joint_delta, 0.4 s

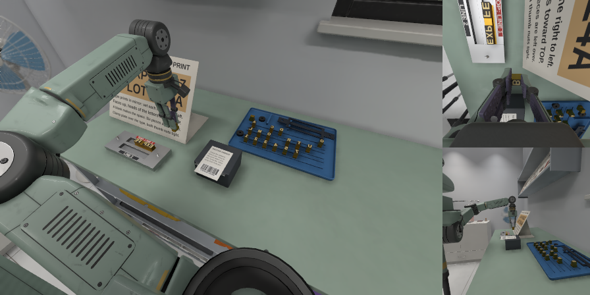R joints -90 107 79 91 72 100 91, 616 349 950, 1 0 -100, 100 -10 1, 17. Torso joints 588. Base. Head 21 46. Camera 231 28 1318, 64 24 -73, 35 -94 0

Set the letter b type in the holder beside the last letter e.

R469465535370561498674494 B500500500
